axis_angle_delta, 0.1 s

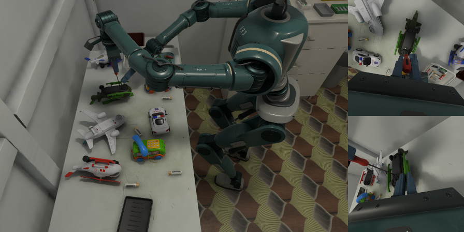R 591 196 826, 45 74 -50, 56 -67 -49, 6. L 587 239 938, 1 4 -100, 64 -77 -3, 17. Base. Camera 77 891 1614, 22 -58 -79, -93 -36 0

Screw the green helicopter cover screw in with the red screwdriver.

right position: 0.0 0.0 0.0; rotation: 0.53 0.80 0.29 0.2; gripper: 0.0
left position: 0.0 0.0 -0.4; rotation: 0.02 0.05 -1.00 28.1; gripper: 0.8
base: 0.0 0.0 0.0
